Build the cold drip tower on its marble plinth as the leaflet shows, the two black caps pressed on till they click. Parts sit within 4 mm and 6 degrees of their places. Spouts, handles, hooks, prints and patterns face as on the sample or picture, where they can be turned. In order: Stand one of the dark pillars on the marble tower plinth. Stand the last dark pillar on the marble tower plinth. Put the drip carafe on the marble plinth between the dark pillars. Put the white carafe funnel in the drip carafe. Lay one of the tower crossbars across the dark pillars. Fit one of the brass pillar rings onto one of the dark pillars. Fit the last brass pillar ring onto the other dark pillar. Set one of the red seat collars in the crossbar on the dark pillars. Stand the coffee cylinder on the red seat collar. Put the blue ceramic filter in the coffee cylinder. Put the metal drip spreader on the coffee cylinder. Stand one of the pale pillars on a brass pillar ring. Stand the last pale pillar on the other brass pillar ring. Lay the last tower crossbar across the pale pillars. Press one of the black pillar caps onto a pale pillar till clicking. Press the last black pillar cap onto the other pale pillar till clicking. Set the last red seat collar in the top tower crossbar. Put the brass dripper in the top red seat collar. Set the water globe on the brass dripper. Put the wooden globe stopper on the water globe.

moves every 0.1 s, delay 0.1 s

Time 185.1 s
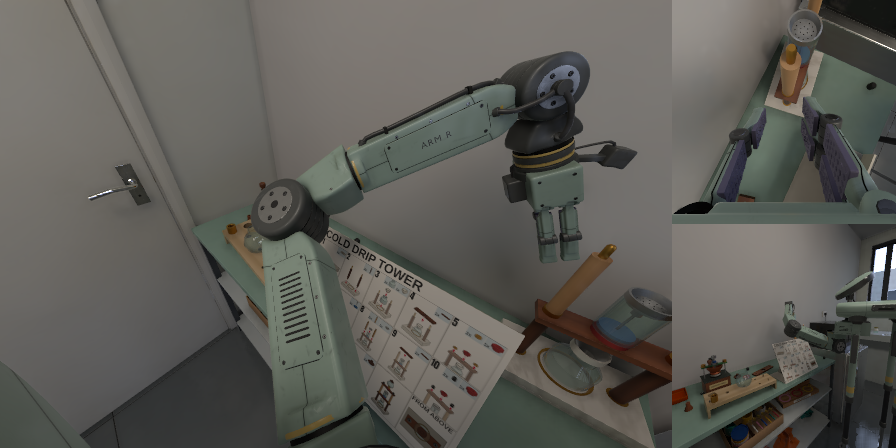C535 R590559320545588486470501405040e485546321

R471536514500499503500e473519496
R476533512e478519497
R483525508501500502500
R489517505
R495509503
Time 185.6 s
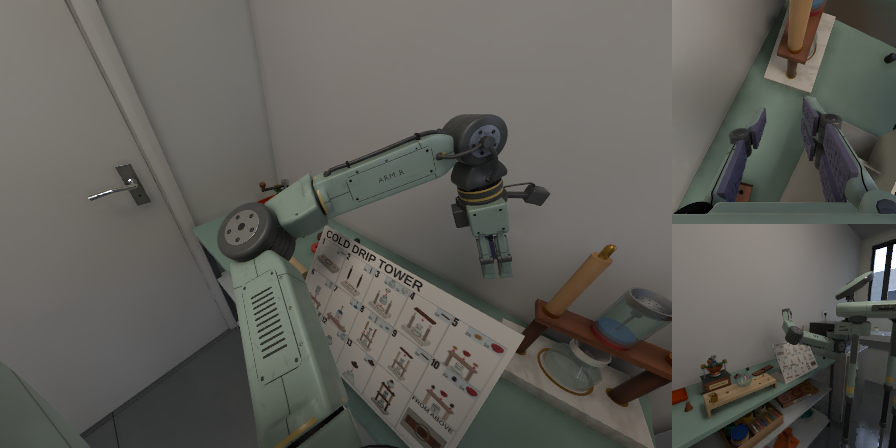C535 R578575326542590487470501404040e471555319

hold
hold
hold
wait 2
B501504497
B502510491
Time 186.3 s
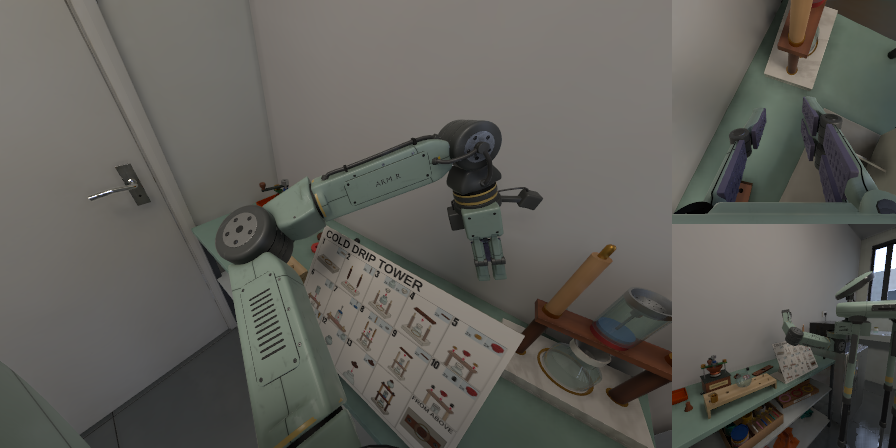C535 R577577327542590488470501404040e469556318

B504517485
B505524479
B506530474
B507534469
B509538466
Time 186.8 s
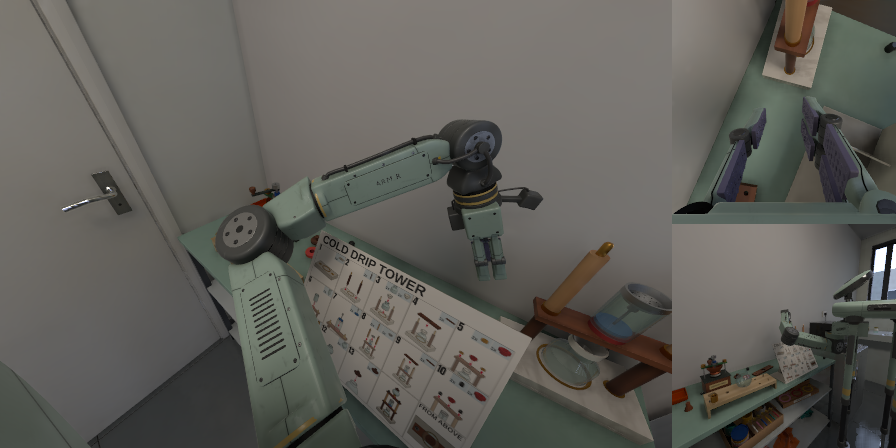C535 R577577327542590488470501404040e470556317

B510541464
B510542463
B509541463
B508538466
B508536468
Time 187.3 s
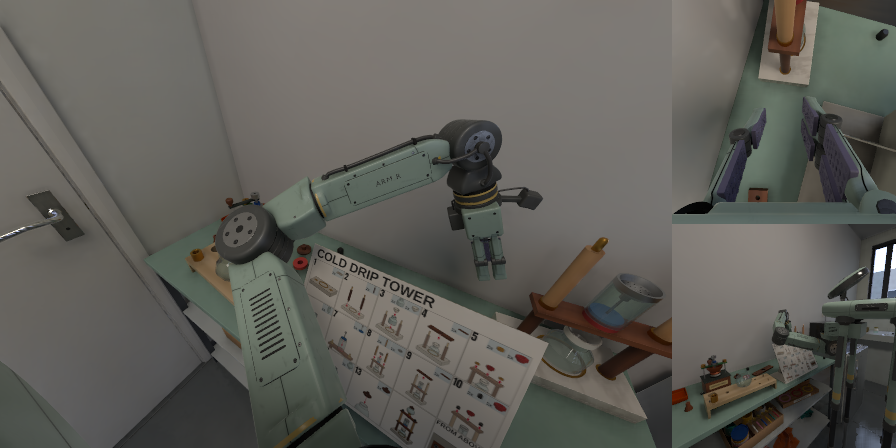C535 R577577327542590488470501404040e470556317

B507531472
B506526476
B504520483
B503513489
hold
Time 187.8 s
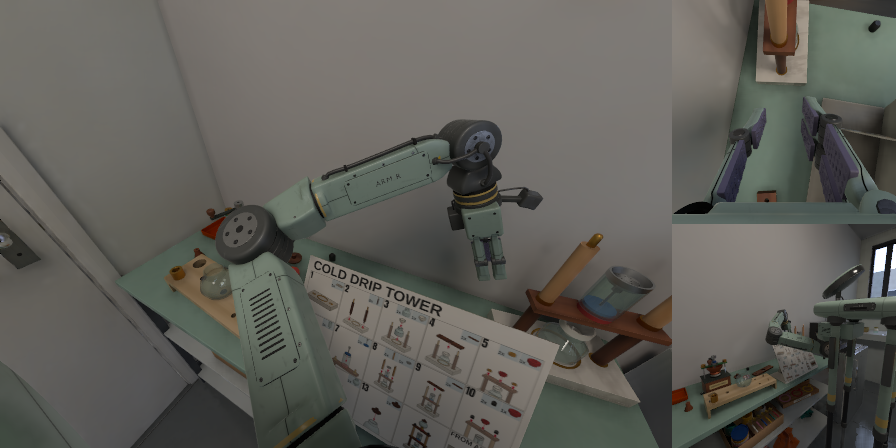C535 R577577327542590488470500404040e470556318

hold
hold
hold
hold
hold
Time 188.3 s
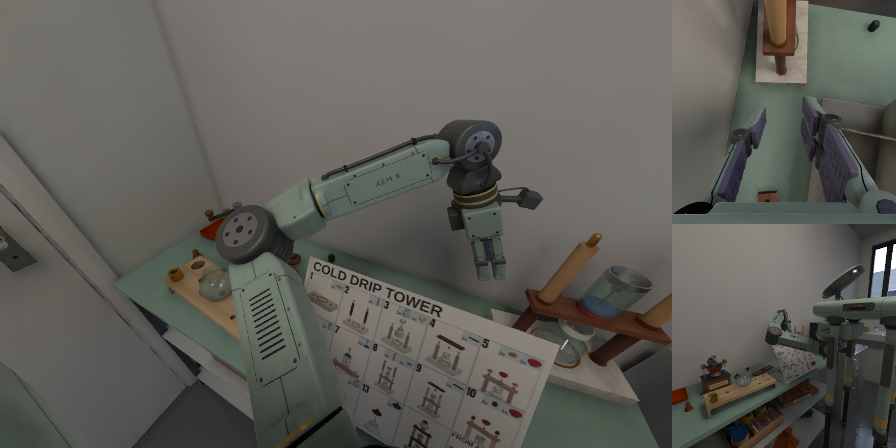C535 R577577327542590488470500404040e470556318

hold
R494504503500500501540
R486509506500500501540
R475515511500499502540
R468519515500499502540
R462523518501499503536
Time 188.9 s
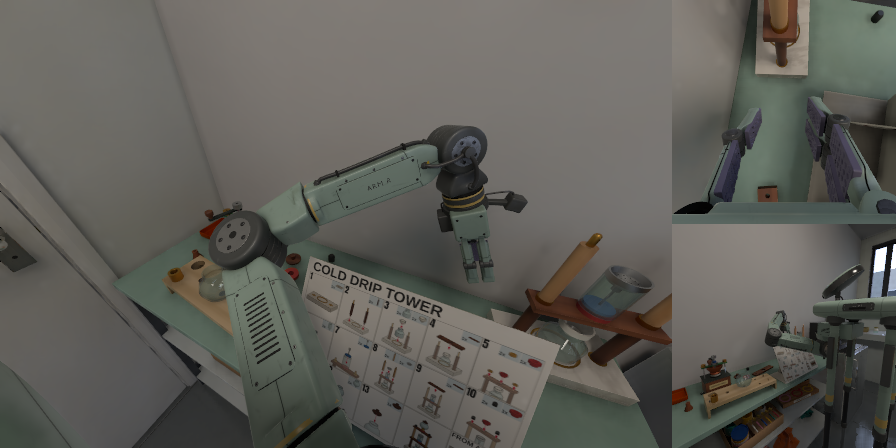C535 R572580329541591488471500404054e466559317

R459525519501499503500e473516485
R458525519501499503500e473514483
R456526520501499504500
R457526520501499504500
R458525519501498504500
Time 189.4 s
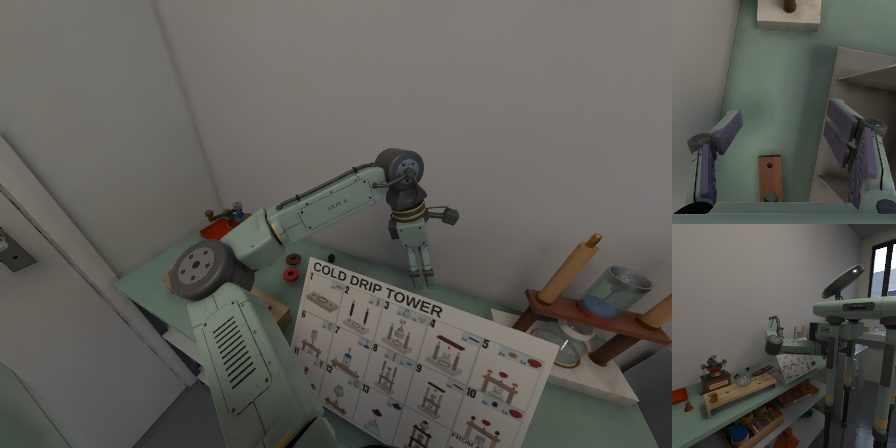C535 R550593339536593490473500404090e452568309

R458525519501498503500
R458525519501499503500e483510483
R459526519501499504500
R459525520501499504500
R459526519501499503500
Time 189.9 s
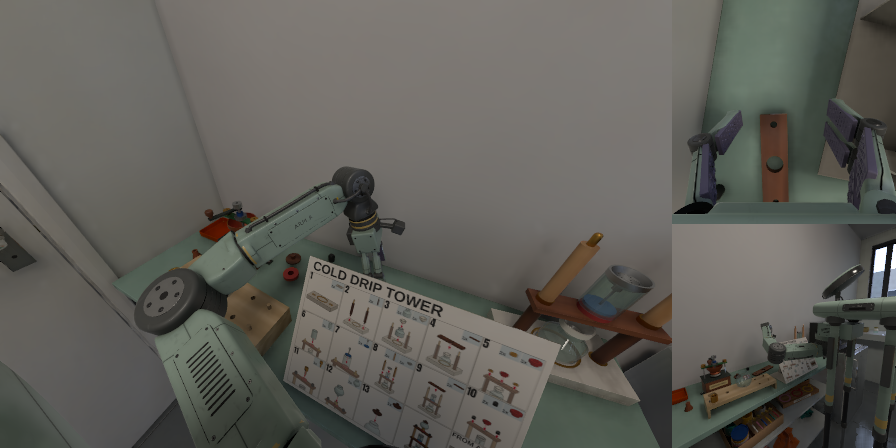C535 R528606349531595492475500403090e442575300

R459528519501499504500
R464528516501499504500e490509490
R469526513501499503500e492508489
R477522510
R487516506500499501500
